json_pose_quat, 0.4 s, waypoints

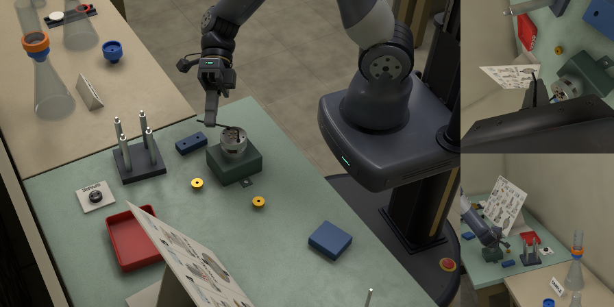R 461 -16 139, 40 78 -47, -32 -37 -87, 3. Base. Camera 741 886 1009, -24 -66 -72, -93 36 -2
{"arm": {"position": [0.461, -0.016, 0.139], "rotation": [0.504, -0.822, 0.249, -0.092], "gripper": 0.003}, "base": [0.000, 0.000, 0.000]}

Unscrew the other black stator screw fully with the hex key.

{"arm": {"position": [0.471, -0.001, 0.139], "rotation": [0.511, -0.848, 0.137, -0.027], "gripper": 0.000}}
